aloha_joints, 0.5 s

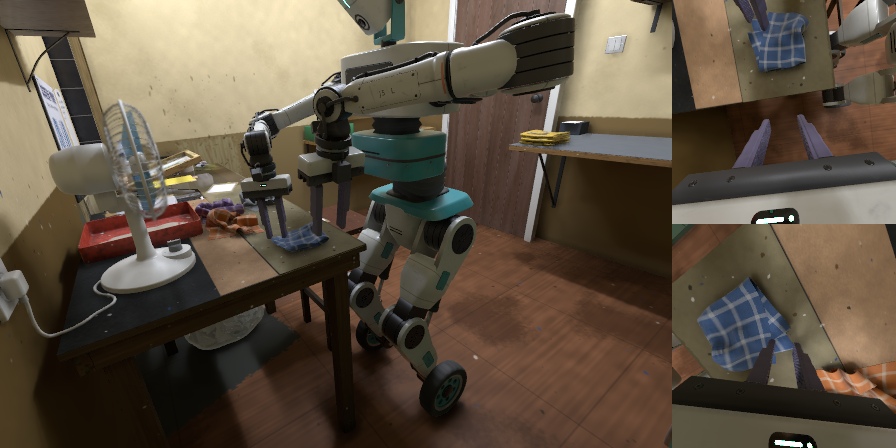R joints 68 26 -84 96 74 -88 18, 427 -76 768, -5 3 -100, 78 -62 -6, 33. L joints 97 55 -103 119 95 -71 -28, 393 176 864, 0 -20 -98, -100 0 0, 50. Torso joints 321. Base. Camera 714 744 1134, -47 -79 -38, -84 53 -6
[1.686, 0.964, -1.804, 2.074, 1.662, -1.237, -0.491, 0.39, 1.191, 0.452, -1.463, 1.678, 1.288, -1.532, 0.310, 0.26, 0.321, 0.000, 0.000, 0.000]

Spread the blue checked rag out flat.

[1.686, 0.963, -1.804, 2.072, 1.663, -1.237, -0.493, 0.39, 1.182, 0.450, -1.468, 1.670, 1.279, -1.523, 0.306, 0.26, 0.321, 0.000, 0.000, 0.000]
